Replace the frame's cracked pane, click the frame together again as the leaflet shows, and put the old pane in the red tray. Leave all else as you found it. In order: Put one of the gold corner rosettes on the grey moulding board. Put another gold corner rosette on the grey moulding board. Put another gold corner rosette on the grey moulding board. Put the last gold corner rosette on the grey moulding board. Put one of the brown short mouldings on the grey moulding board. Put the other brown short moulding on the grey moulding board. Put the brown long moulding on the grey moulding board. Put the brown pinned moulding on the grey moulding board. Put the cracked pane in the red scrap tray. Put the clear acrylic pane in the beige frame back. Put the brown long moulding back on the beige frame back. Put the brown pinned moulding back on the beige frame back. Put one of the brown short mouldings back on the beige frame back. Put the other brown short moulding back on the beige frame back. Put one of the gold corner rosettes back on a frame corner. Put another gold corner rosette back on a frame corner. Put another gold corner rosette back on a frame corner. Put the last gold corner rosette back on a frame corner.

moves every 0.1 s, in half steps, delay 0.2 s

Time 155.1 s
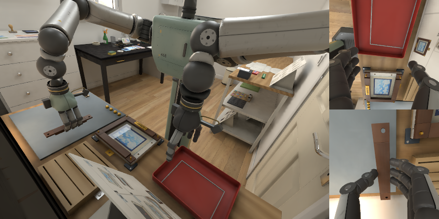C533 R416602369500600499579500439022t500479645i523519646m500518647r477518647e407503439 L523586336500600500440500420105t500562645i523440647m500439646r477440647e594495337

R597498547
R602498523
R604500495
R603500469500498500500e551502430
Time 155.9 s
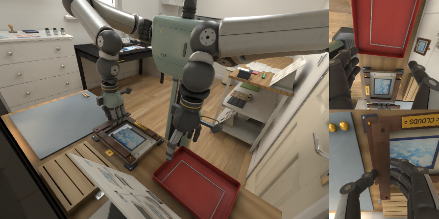C533 R457601376500600500580501440022t500479645i523519646m500518647r477518647e415501429 L523586336500600500440500420105t500562645i523440647m500439646r477440647e594494337

R591498445
R593498444
R586500449
R564512462
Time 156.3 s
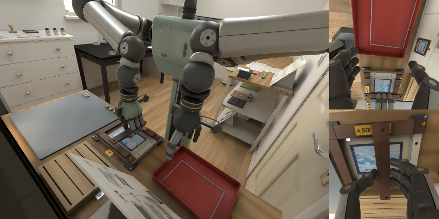C533 R478601364500600501581500441022t500479645i523519646m500518647r477518647e432503415 L523586336500600500440500420105t500562645i523440647m500439646r477440647e594495337

R535520480
R514516492
hold
hold
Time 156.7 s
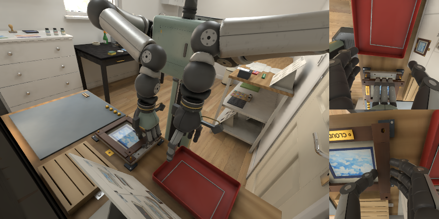C533 R492604355500600501581500441022t500479645i523519646m500518647r477518647e446507407 L523586336500600500440500420105t500562645i523440647m500439646r477440647e593495337

hold
hold
hold
R500500503
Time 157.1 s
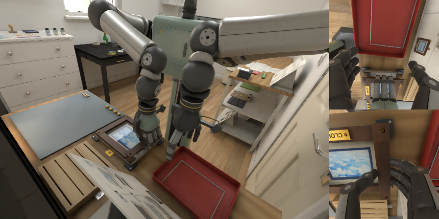C533 R492605354500600500581500441022t500479645i523519646m500518647r477518647e447507407 L523586336500600500440500420105t500562645i523440647m500439646r477440647e593495337

R501504504
R500508507497498500500
R499510506
R500510503
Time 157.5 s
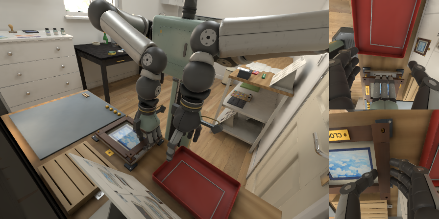C533 R493605355500600500581500441022t500479645i523519646m500518647r477518647e446508407 L523586336500600500440500420105t500562645i523440647m500439646r477440647e593495337

R501510502
R501510502
R500508503
R500506503
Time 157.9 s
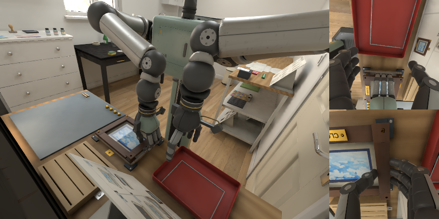C533 R492608355501600499581499442022t500479645i523519646m500518647r477518647e446509406 L523586336500600500440500420105t500562645i523440647m500439646r477440647e593495337

R501506502
R501506502
hold
R500498503
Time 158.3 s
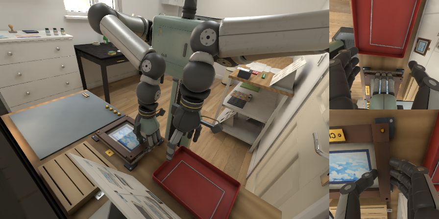C533 R492609355500600499581499442022t500479645i523519646m500518647r477518647e446510406 L523586336500600500440500420105t500562645i523440647m500439646r477440647e593495337

R500500503
hold
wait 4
R498498501502500496500
R498494501504502495500
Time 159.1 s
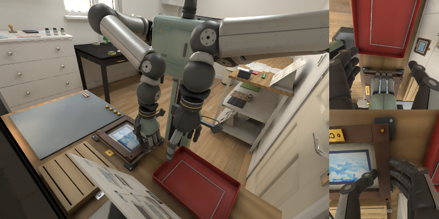C533 R492610355500600499581499442022t500479645i523519646m500518647r477518647e446510406 L523586336500600500440500420105t500562645i523440647m500439646r477440647e593495337

R498490501505502494500
R500486503505502494500
R500486503505502494500
R500492503
